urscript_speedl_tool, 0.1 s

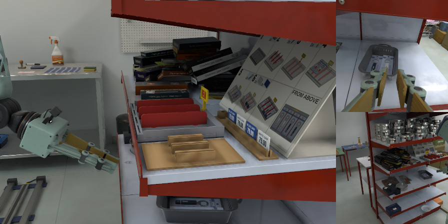R -174 409 823, 89 45 -3, -4 0 -100, 23. Base. Camera 599, 0 29 96, 100 0 0

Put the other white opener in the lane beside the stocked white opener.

speedl(in_tool([-0.154, 0.043, 0.176, 0.00, 0.00, 0.00]), a=5)
rq_move(222)
set_base([0.000, 0.000, 0.00])
